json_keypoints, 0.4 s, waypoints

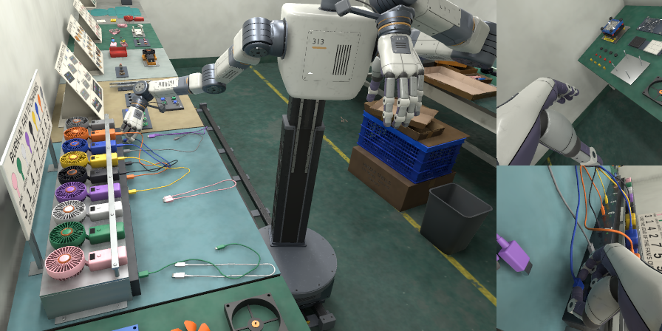R -94 -730 17, 19 -55 -81, 95 30 2, 4, tips 18 33 106, 18 60 108, 6 45 62, -10 43 56, -22 42 51. L 607 -14 498, 0 0 -100, -100 0 0, 96, tips 15 12 123, 21 -106 124, 4 -106 125, -13 -107 122, -28 -104 102. Base. Camera 1285 -321 791, -84 6 -54, 4 100 5
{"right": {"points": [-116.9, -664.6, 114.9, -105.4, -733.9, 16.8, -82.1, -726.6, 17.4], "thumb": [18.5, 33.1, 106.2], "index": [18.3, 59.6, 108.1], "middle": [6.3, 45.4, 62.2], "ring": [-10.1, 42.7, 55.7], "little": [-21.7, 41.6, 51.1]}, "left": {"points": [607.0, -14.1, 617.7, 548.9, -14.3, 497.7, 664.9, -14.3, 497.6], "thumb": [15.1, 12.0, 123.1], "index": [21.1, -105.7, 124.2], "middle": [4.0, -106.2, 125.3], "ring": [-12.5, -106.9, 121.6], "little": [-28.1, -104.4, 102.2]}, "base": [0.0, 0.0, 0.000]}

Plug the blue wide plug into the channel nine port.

{"right": {"points": [-114.2, -672.0, 113.9, -102.2, -741.3, 16.2, -83.0, -735.7, 16.7], "thumb": [19.7, 52.1, 95.2], "index": [22.6, 39.6, 95.2], "middle": [6.3, 44.6, 62.8], "ring": [-10.2, 42.9, 55.3], "little": [-21.0, 40.7, 52.0]}, "left": {"points": [607.0, -15.5, 617.4, 548.9, -15.5, 497.4, 664.9, -15.5, 497.4]}, "base": [0.0, -0.1, -0.001]}
